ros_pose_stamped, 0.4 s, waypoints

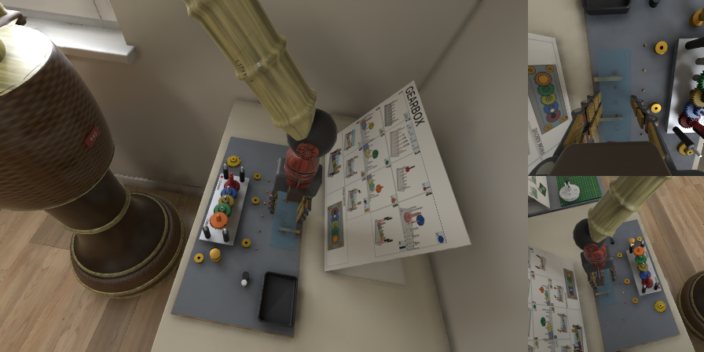R 731 -120 39, -1 0 -100, -100 8 1, 58. Base. Camera 661 -419 606, 0 57 -82, 99 8 6
pose: {position: {x: 0.7315, y: -0.1205, z: 0.0392}, orientation: {x: 0.678, y: -0.735, z: -0.004, w: 0.002}}
gripper: {position: 0.0575}
base: {forward: 0.0000, left: 0.0000, turn_left: 0.000}

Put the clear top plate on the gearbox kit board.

pose: {position: {x: 0.7310, y: -0.1208, z: 0.0345}, orientation: {x: 0.678, y: -0.735, z: -0.003, w: 0.001}}
gripper: {position: 0.0717}
base: {forward: 0.0002, left: 0.0000, turn_left: 0.000}
